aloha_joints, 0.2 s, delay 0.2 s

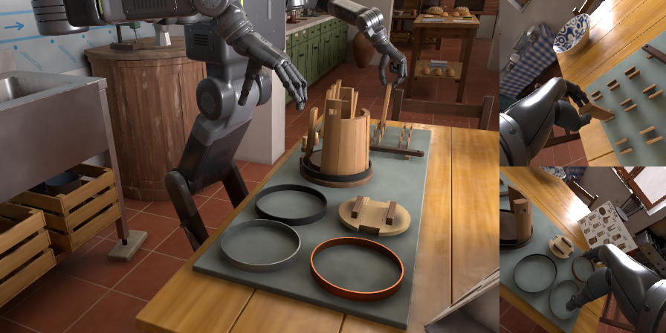R joints 83 89 -79 127 -94 56 -170, 368 -316 1094, 0 0 -100, 87 49 0, 96, tips 15 -12 123, 21 106 124, 4 106 125, -13 107 122, -28 104 102. L joints 98 110 -116 131 50 -55 51, 284 452 979, -7 -2 -100, -95 -29 7, 18, tips 15 -30 124, 24 -63 125, 6 -63 125, -10 -40 66, -22 -40 59. Torso joints 390. Base. Camera 876 -950 1315, -61 68 -41, 75 66 -2
[1.716, 1.925, -2.031, 2.288, 0.871, -0.952, 0.885, 0.19, 0.015, -0.030, 0.124, 0.024, -0.063, 0.125, 0.006, -0.063, 0.125, -0.010, -0.040, 0.066, -0.022, -0.040, 0.059, 1.449, 1.557, -1.387, 2.216, -1.640, 0.981, -2.961, 1.00, 0.015, -0.012, 0.123, 0.021, 0.106, 0.124, 0.004, 0.106, 0.125, -0.013, 0.107, 0.122, -0.028, 0.104, 0.102, 0.390, 0.000, 0.000, 0.000]

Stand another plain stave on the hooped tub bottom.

[1.702, 1.900, -2.080, 2.267, 0.813, -0.908, 0.934, 0.09, 0.015, -0.037, 0.123, 0.023, -0.057, 0.125, 0.006, -0.056, 0.124, -0.010, -0.040, 0.065, -0.021, -0.039, 0.059, 1.449, 1.557, -1.387, 2.216, -1.640, 0.981, -2.961, 1.00, 0.015, -0.012, 0.123, 0.021, 0.106, 0.124, 0.004, 0.106, 0.125, -0.013, 0.107, 0.122, -0.028, 0.104, 0.102, 0.390, 0.000, 0.000, 0.000]
